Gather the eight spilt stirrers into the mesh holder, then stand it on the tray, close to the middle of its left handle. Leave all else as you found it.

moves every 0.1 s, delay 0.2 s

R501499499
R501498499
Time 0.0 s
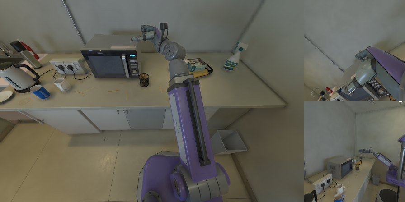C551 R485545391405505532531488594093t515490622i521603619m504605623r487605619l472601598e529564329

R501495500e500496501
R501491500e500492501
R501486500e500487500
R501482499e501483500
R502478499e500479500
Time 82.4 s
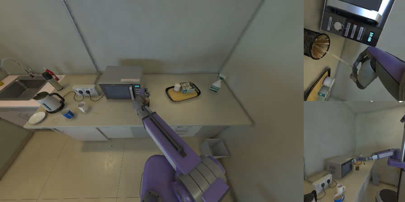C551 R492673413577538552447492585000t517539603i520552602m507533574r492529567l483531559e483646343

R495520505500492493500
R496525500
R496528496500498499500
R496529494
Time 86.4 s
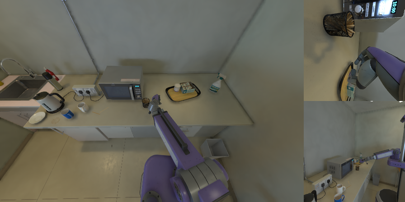C551 R522694404562572532456498590003t518532604i518564605m506536587r491531578l481532570e513648342

R552510497490510516500
R553510493490509516500
R555511489490509516500
R555512484490509516500
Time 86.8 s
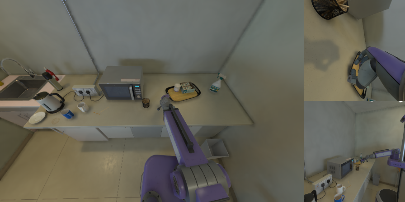C551 R539698403549585516466502594003t518532604i518564605m506536587r491531578l481532570e527646346

R555512480490509516500
R554512475490509516500
R552512471490509515500
R548512468491509515500
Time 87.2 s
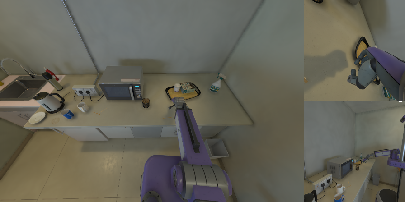C551 R562704395527596497477509597003t518532604i518564605m506536587r491531578l481532570e555646346

R543510468491508514500
R535508472492507512500
R524505480494505508500
R513502489497503504500
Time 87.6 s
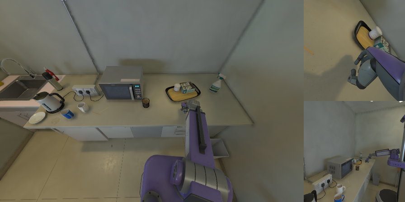C551 R577708383509599485485516597003t518532604i518564605m506536587r491531578l481532570e571647342

R506500495
hold
R500500500499500500500
hold
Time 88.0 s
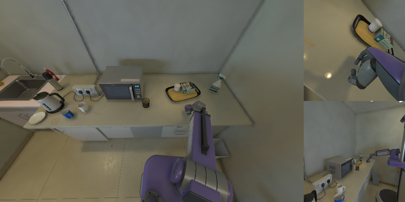C551 R582709379503598481487519597003t518532604i518564605m506536587r491531578l481532570e579648340

hold
R500499499
B498506500
B493518500
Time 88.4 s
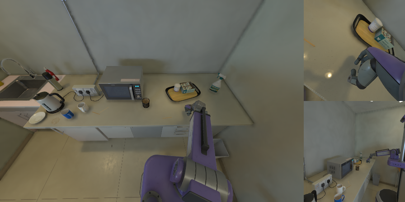C551 R582710379502598480487520597003t518532604i518564605m506536587r491531578l481532570e579648340

B487532500
B482543500
B480548500
B481548500
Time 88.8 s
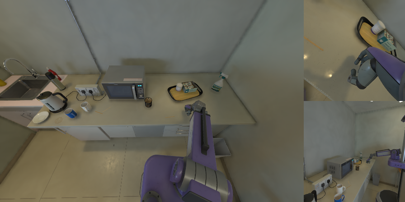C551 R579709380502598480486520597003t518532604i518564605m506536587r491531578l481532570e579647342

B483543500
B487533500
B492520500
hold
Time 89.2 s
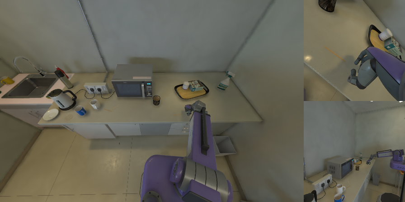C552 R582709377503598480487520597003t518532604i518564605m506536587r491531578l481532570e581647339

hold
hold
hold
hold
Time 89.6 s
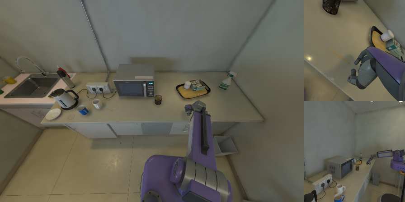C551 R584708378502598480487520597003t518532604i518564605m506536587r491531578l481532570e581646339

hold
hold
R498504501
R494510503
R490517506
